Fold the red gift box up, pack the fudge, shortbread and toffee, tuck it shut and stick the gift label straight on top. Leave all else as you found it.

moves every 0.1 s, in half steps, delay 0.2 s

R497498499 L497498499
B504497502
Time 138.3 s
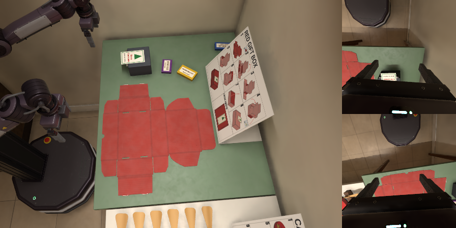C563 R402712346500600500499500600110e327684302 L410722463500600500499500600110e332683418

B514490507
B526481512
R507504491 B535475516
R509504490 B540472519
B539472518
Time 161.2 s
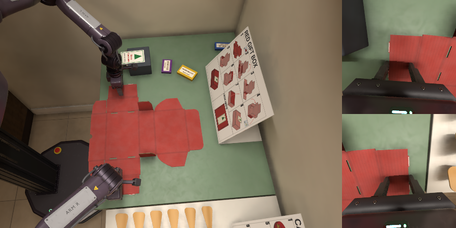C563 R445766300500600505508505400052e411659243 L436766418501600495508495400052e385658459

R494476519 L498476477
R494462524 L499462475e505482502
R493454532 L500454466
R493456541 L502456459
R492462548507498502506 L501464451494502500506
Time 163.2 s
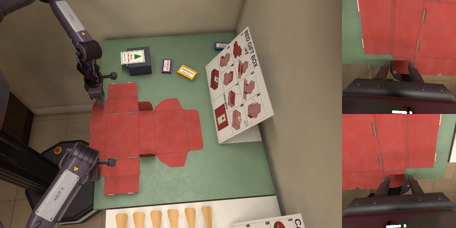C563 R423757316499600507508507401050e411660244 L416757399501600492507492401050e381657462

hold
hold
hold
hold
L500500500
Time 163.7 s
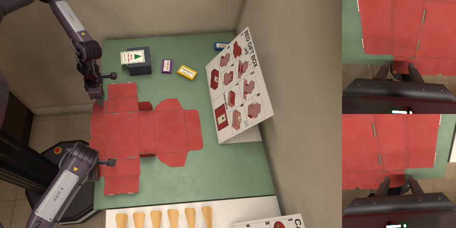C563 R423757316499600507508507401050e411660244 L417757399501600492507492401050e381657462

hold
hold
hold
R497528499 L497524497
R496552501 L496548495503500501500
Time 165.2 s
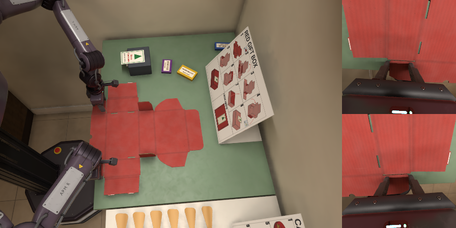C563 R423766318500600504508504400052e412665249 L417766396500600496507496400051e386662457

R494474519506500500500 L499474479
R494460524 L500460477495500498500
R492454531 L499454468
R493456539506500500507 L500454460
R492462548 L501462451494500500507
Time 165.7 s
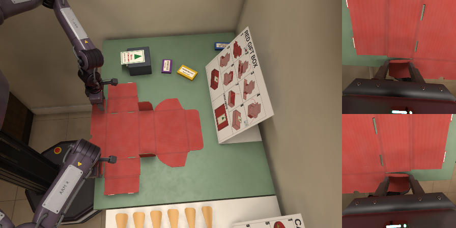C563 R423759320500600504508504400053e414663249 L417759394501600496508496400053e386659458

R491470552509500501490 L502470446491500499490
R492482554518500502500 L502484446483502500500
R491498552525498504500e493504488 L503498448476502498500
R490512561534498505500e484512478 L504512439467500497500
R490526572540500505500 L505526430459500498500
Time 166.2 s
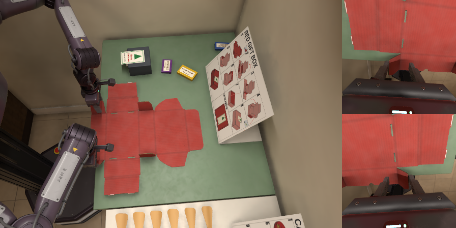C563 R422750329500600508508508401053e417661253 L417750385501600492508492401053e390658455

R507510483492500501504 L503508520507500502496
hold
hold
hold
hold
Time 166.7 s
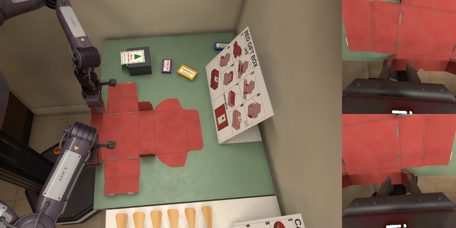C563 R424751330499600509508509401045e417662253 L419750384500600491508491401040e390659455

hold
R485480488499500498500 L485482505502500499510
R478470474e497474480 L476472515
R484488457e485474459 L479490535
R495520444503500501503e468490448 L485520552497500499500
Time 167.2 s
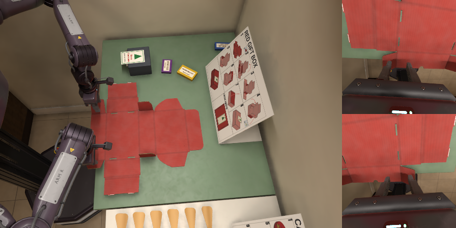C563 R420746327500600509508509401048e416658250 L415746386502600491508491401040e388657458

R498546460505500502500e470508464 L492546537496500499500
R500556489504500501500 L499556509496500499500
R500536517504500501500 L502538482496500499500
R498508537506500500500 L504508463494500500500
R494488543506500500500 L503486456493500498500
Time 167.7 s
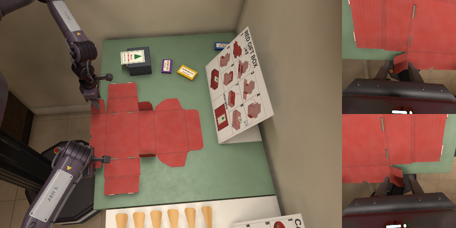C563 R420755322499599513508513401051e411660244 L414756391502599487508487401050e381658461

R492480543508500499493 L500478453491500499494
R493482541509500501500 L500482458491500499500
R495490538511500500489 L501490461491500499490
R495496538513500502500 L503498461487500498500
R493502541518500502500 L504504458482500498500
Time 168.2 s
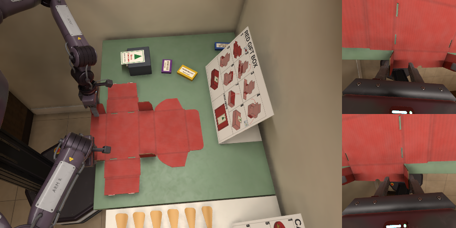C563 R419752333499598521508521402049e413662248 L415752380502598480508480402050e384660458

R494512543522500503500 L502512457478500497500
R493522541526500501500 L502520457473500497500
R495530534528500501500 L500530466473500497500
R496534525526500501500 L501534474475500496500
R498522511517500500500 L499524485484500497500
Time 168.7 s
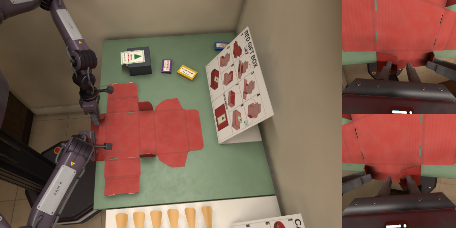C563 R418757345497590543508543410040e409667246 L416757368504590458507457410040e381664458

R499502503506500500500 L499502496
R499468498496500499500 L498466501504500501500e511482502
R499436496489500500500 L499436503511500500500
R498424494487500498500 L497424503513500502500
R498428494487500498500e529464515 L497428503513500502500
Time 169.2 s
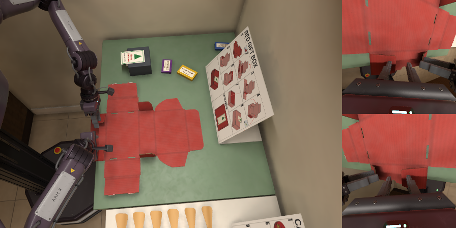C563 R418750345497590543508543410040e409666244 L416750368504591458507457410040e381662460

R497454497491500499500 L499456503509500501500
L498484501
hold
hold
hold
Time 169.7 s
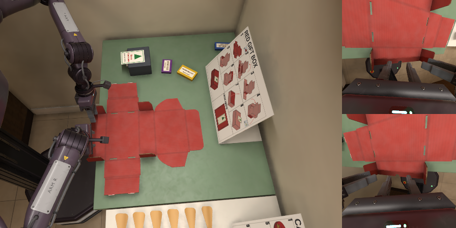C563 R418743345498593538508538408040e412661246 L416742368504593462507462408040e383659460

hold
hold
R498486484489534510518 L526492495504466511503
R501474468477566519534 L552486492509434524505
R503470461475578520500 L561488487510424528500
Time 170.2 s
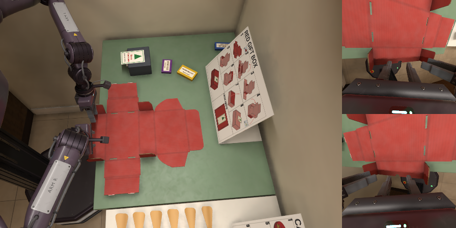C563 R418741343498594535497535406040e413661246 L418742368504593464518464408040e385659458

R503474461475580520540e525476523 L556498480506422530500
R498486465476580517500e536452530 L547516466499422528500
R497498467479582514500e535440532 L539534454495422527500
R496510470480582509500e530450530 L534548445492422526500
R496516472481582507500e523470534 L533552439490422525500
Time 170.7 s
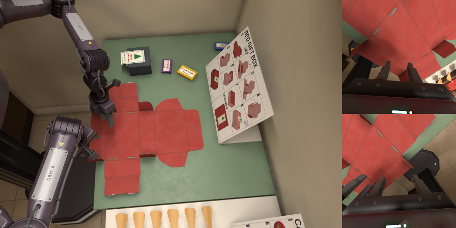C563 R418737334500599515428510431080e420652252 L433745360501595469582482446045e397666445

R496520472483584506500e518476534 L532554440490420525500
R498518475485578505500e517474530 L529550445491426522500
R496510484491548503500e510484522 L518532466494456513500
R498502494496518501500 L505510490497484503500
hold
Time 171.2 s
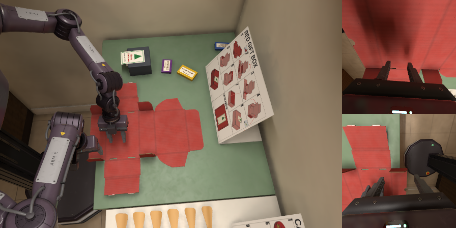C563 R418741327500600500400500491080e425645260 L441758346502593463600500507045e398677432

hold
hold
hold
R497520499 L498524501
R496542499 L498544501
R496550501 L496540499
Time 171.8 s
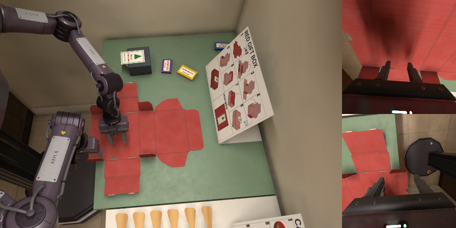C563 R418742327499600500400499492080e424646260 L441758346503593463600500509045e398678432

R498548501 L498524501
R502548499 L498518501
R507542502 L499526503
R513526502 L499528503
R519508500
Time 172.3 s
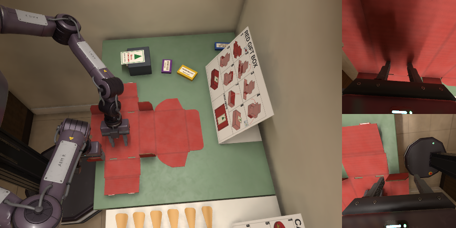C563 R417755327499600500400499492080e424653262 L441765346503592462600500508045e397679430

R516496498
R511490500
R513484502
R522478501
R533472503
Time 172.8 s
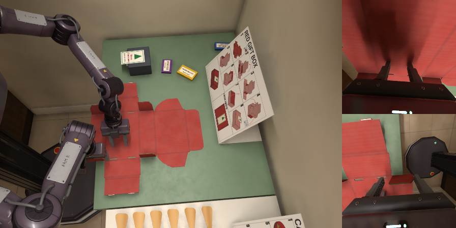C563 R420756328499600500400499492081e424653262 L441765346503592462600500508045e397680430

R542470504e508474504
R550476503
R554482504
R557488505501500496500
R559494504
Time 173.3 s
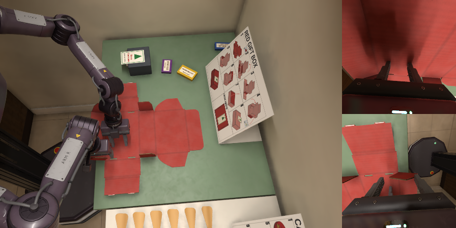C563 R428749328498600500400498492082e425648263 L441765346503592462600500509045e397680430

R556504503
R552512503
R549520501
R543526502
R526520501
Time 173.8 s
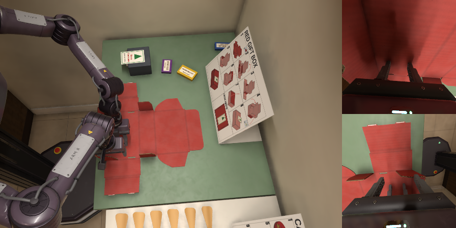C563 R442748330498600500400498492080e427647266 L441765346503592462600500509045e397680430

hold
R504510499
hold
L497522503
L497488514509500501500e508486506
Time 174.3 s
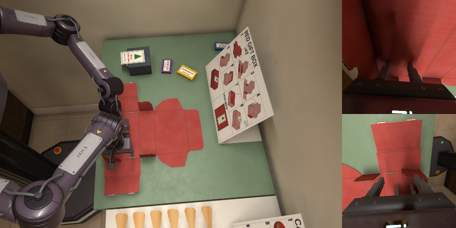C563 R446750330498600500400498492081e427647268 L441765346503592462600500509045e397680430

L494450525515500501500e517470511
L499414526516500498500
L493406528517500500500
L481412530520500501500e534440507
L467426533524500502496e544416505
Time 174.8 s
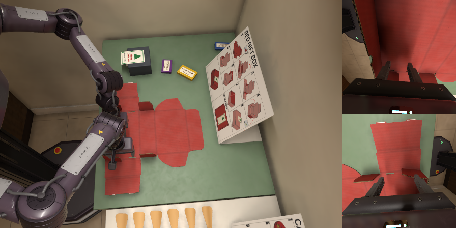C563 R447750330497600500400497492081e427647268 L440750351503596473600500509045e401673433

L443456537529500504500e541420496
L424490538531500504495e533438486
L436532529525500504500e526462478
L458558519516500503500e520480474
L480542509e511492483
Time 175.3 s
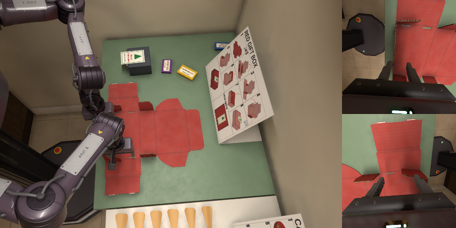C563 R447750330498600500400498492080e427647268 L426743361501600497600499509040e410655432

hold
L498500501
hold
L498504501500500500490
L500526500
L503548501500500500480
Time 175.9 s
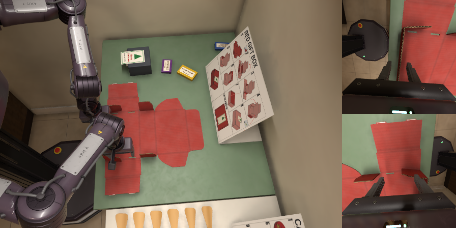C563 R447750330498600500400498492081e427647268 L424749362500600500600500509040e411655430

L504558501
L504554501500500500460
L500532500
hold
L500500500
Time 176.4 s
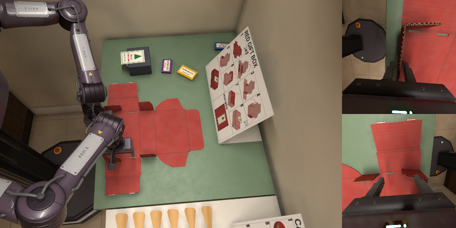C563 R447750330498600500400498492081e427647268 L425762362500600500600500509010e410661427

R501506497501500496507 L502502499
R504474499e502480493 L502510499
R513442500 L502520499
R543444506 L503522501
R578468510
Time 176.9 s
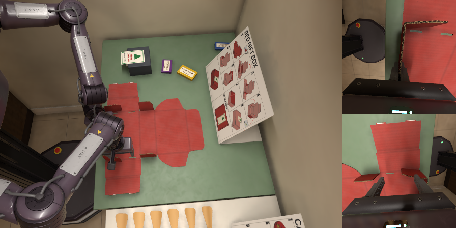C563 R448746330499600500400499492080e427643267 L424762362499600500600501508003e410661427

R598488512
R595504510
R568550505
R537592504e496546554
R513598500
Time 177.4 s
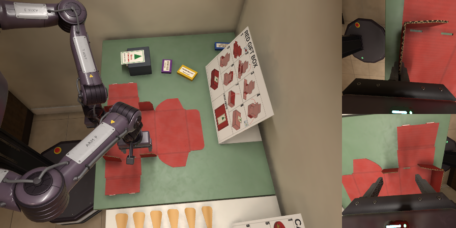C563 R469741332499600500400499492088e430644279 L424762362499600499600501508002e410661427

R499580498499502498500
R486548497
R480514499
R482498498
R487494498
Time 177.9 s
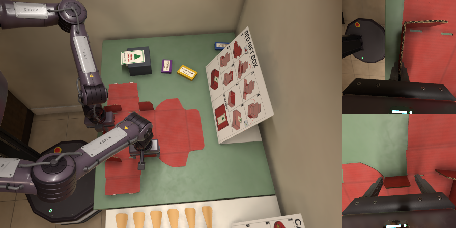C563 R470761332499600500400499493088e428653284 L424762362499600499600501508003e410661427

R485488499
R478478497
R469472496
R463470496
R454474495500498511500
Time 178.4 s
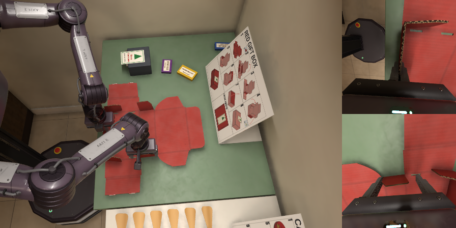C563 R468756332502600500400502493090e429650279 L424762362499600499600501508003e410661427

R447478494497498516500
R444486492498500513500
R442494493
R442504491e499498485
R442510493e499502490
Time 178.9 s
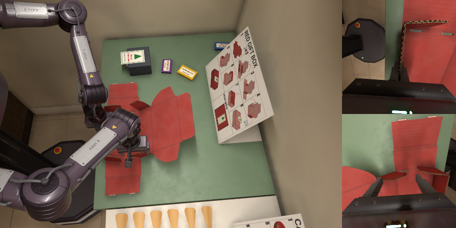C563 R459748331498600500400498493089e428646272 L424762362499600499600501508003e410661427

R444518492
R450526492499498509490
R466532493499498504500
R483536495501500502500
R492532496499500503500
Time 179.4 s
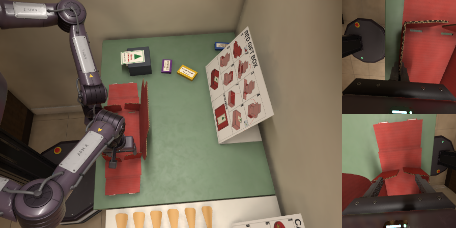C563 R446749330499600500400499492087e427647268 L424762362500600499600500508003e410661427

R497530497
hold
hold
hold
hold
L501520502502500495517
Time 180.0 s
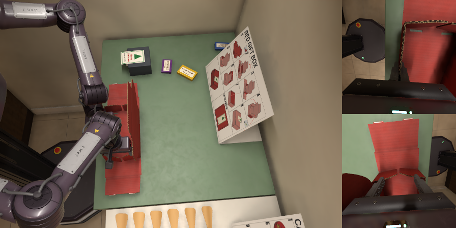C563 R445750330499600499400499492079e427647268 L424762362498600499600502508003e410661427

hold
hold
hold
hold
hold
L499466498
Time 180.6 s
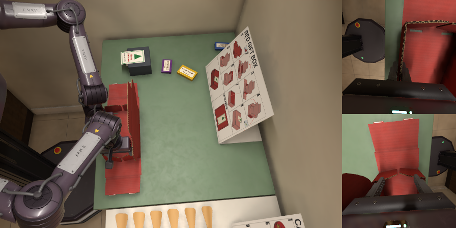C563 R445750330499600499400499492079e427647268 L424764362500600500600500508020e410662426

L499410498500500500500e512450515
L503374509499504498500e515414529
L504372528499512496500e505392545
L503404567497528492491e476402570
L503452609495548487500e432434612
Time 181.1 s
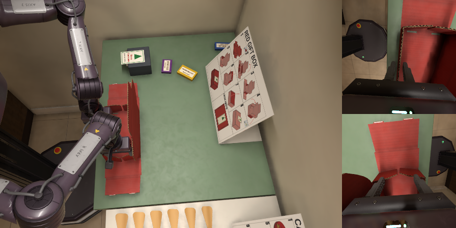C563 R445750330499600500400499492079e427647268 L425745363502600499600498505020e412646433

L504486635494560483487e393462634
L503498639493562481500
L507506631494560479480
L512518621496560478500
L520530616497560480500
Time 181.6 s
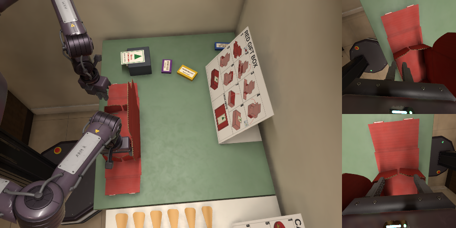C563 R445750330499600499400499492079e427647268 L426735395515598490590482460001e383636465

L530552613498562477500
L533570605501562474500
L530582583502550476500
L526586554500536483500
L518578521501520491500
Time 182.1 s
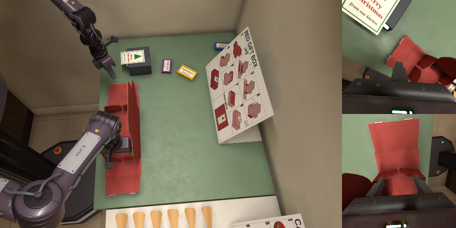C563 R445750330499600499400499492079e427647268 L433748425526593476549465420000e363640472

L510560499
L503532490
hold
hold
hold
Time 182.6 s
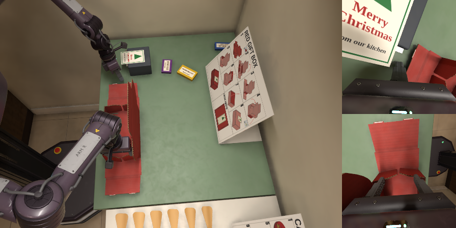C563 R445750330499600499400499492079e427647268 L436764430529592472537463415000e370644470

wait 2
L503502497
L505502496
hold
L502500499
hold
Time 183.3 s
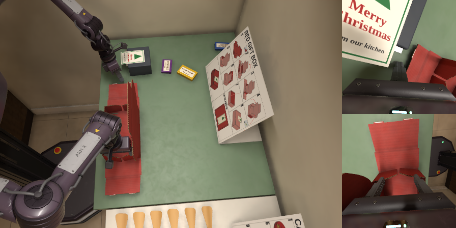C563 R445750330499600499400499492079e427647268 L437764429529592472537463415000e370645469

hold
L502500482499500496500
L506502457497502492500
L510490445499508485500
L513470447501516478500
L515456435497524474500e477504506
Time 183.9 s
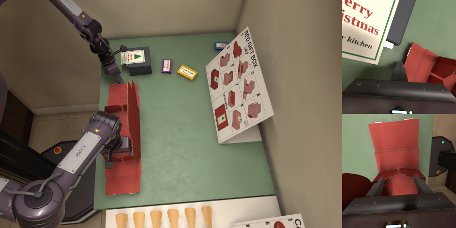C563 R445750330500600499400499492078e427647268 L437763425534590472533461414000e370645470

L517454428497528474500
L518462443502526476500
L516462456503528480500
L516466462503528484500
R495528498501500504500 L518466462505528483525
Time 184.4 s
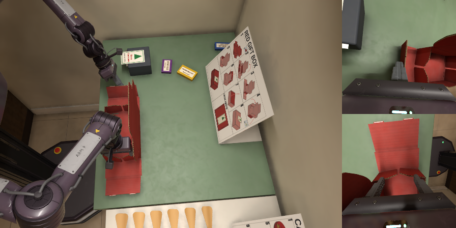C563 R446749330500600499400499492080e427647268 L440752411545582463503458409000e366645471

L517462447506520487500
L515458431507506495540
L509470443504500501540
R495528498 L503490480502500499540
L501506508500500500540
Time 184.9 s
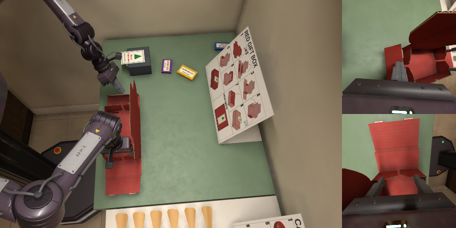C563 R446750331499600500400499493077e427647268 L443743397546580461487463408009e370644470

L497510516500500500540
L499510504500500500537
L503512486500498500510
L506512475
L503512471500500500472
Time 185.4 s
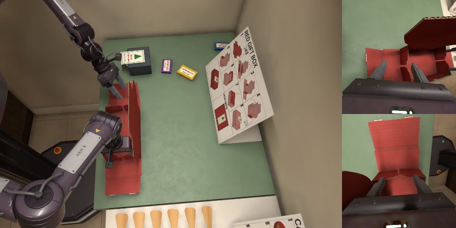C563 R446750331499600500400499493077e427647268 L443745398546580461488463408074e370645470

L503508467
L505504456500500500471e533506486
L505504449e538508482
L506508447500500500496e539512479
L505518460509496501500
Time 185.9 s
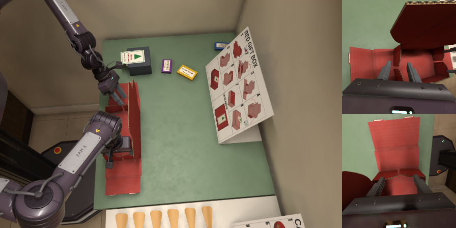C563 R446750331499600500400499493077e427647268 L444747388546580461488463408042e378647466

L502526482522488503496
L499526498527486503500
L499524503524488502490
L498528505520490503500
L496530499517492507494
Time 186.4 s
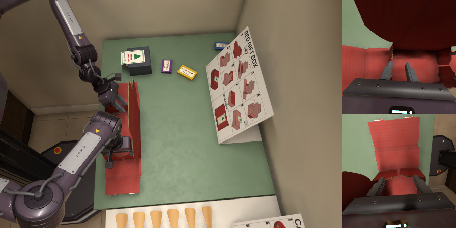C563 R446750331499600500400500493077e427647268 L445751384549585480497479402024e388651459

L494540502520490508500
L494548500524486508500
L492560507520490510500
L491572512508496512490
L490576514500500513500
